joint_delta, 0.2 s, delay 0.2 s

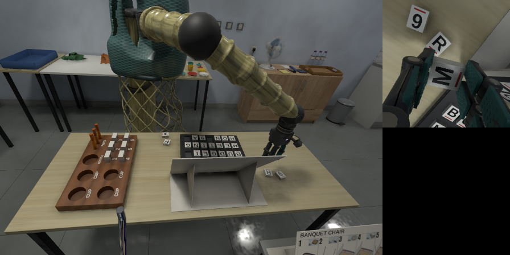R joints 101 54 48 89 -82 -57 -99, 771 -455 134, 1 -1 -100, -77 -63 0, 41. Torso joints 831. Base. Camera 504 -1145 705, -15 79 -59, 96 25 9

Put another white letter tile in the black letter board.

R554536471678426489929490 T501 B500500500
